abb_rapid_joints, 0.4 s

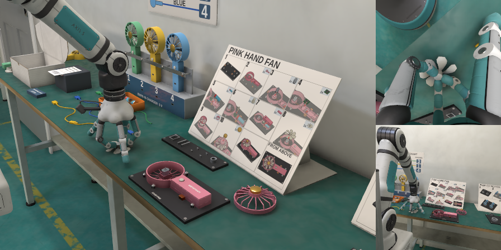R joints -8 14 121 0 44 4, 494 60 7, 0 0 -100, 100 6 0, 13, tips 0 -14 132, 110 -36 132, 8 11 132, -9 12 133, -109 -36 133. Torso joints 521. Base. Camera 63 -948 545, 51 76 -40, 83 -56 0
MoveAbsJ [-7.8,14.3,121.1,0.0,44.4,4.3], vmax, fine, tool0;
g_MoveTo 12.7;
Set_thumb [0.0,-14.5,132.4];
Set_index [110.4,-35.7,131.6];
Set_middle [8.3,11.3,132.3];
Set_ring [-8.5,11.7,132.5];
Set_little [-109.1,-35.7,132.6];
Set_torso [521.0];
Set_base [0.0,0.0,0.0];

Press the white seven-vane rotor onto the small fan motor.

MoveAbsJ [-7.7,14.0,121.1,0.0,44.7,4.3], vmax, fine, tool0;
g_MoveTo 0.0;
Set_thumb [0.0,3.5,115.4];
Set_index [100.9,-32.6,139.4];
Set_middle [-2.8,-3.7,117.9];
Set_ring [2.5,-3.3,117.2];
Set_little [-100.7,-32.9,138.7];
Set_base [0.1,0.1,0.0];
